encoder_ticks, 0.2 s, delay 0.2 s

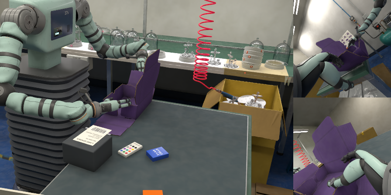R joints 7 38 -16 92 141 -41 -7, 457 -186 899, 3 99 -16, 99 -1 12, 67, tips 18 1 105, 17 80 105, 6 81 105. L joints 15 30 -9 107 101 -73 -30, 442 131 907, 19 -45 -87, -34 80 -49, 53, tips 12 -6 104, 18 -72 105, 4 -72 105. Torso joints 281. Base. Camera 899 -1275 1416, -26 88 -39, 95 30 4
2129,2484,1870,3096,3657,1579,1970,67,18,1,105,17,80,105,6,81,105,2218,2386,1944,3264,3198,1222,1708,53,12,-6,104,18,-72,105,4,-72,105,281,0,0,2048

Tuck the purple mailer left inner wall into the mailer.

2130,2479,1869,3087,3660,1572,1967,67,13,0,104,17,80,105,3,80,105,2331,2384,1867,3255,3202,1161,1793,54,12,-6,104,18,-72,105,4,-73,105,281,0,0,2048
